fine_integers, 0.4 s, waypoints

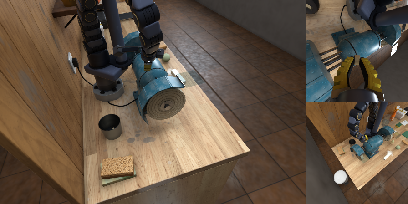R 60 302 288, -44 -40 -80, -75 -33 58, 11. Camera 526 600 630, -61 -38 -70, -47 88 -7
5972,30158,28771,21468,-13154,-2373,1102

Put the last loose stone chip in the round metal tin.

17055,22432,23176,25005,-14435,-1121,1019
